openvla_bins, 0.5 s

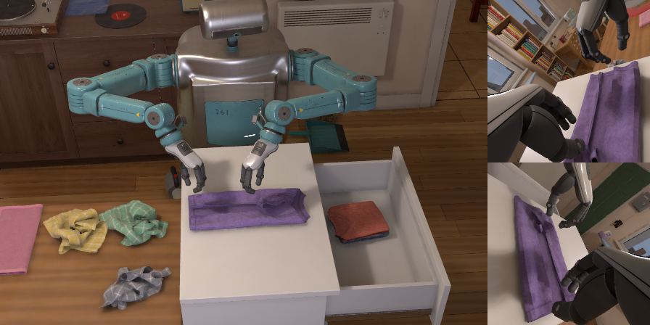R -148 64 1955, 3 85 53, 72 35 -60, 26, tips 15 26 124, 21 67 126, 4 68 125. L 30 65 1928, 2 84 55, 60 -45 66, 26, tips 15 -26 124, 21 -68 125, 4 -68 125. Base. Camera 1600, -2 -76 -65

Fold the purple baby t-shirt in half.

127 126 132 113 85 98 70 128 128 128 128 128 128 128 128 128 88 147 108 118 178 162 70 128 128 128 128 128 128 128 128 128 128 128 128
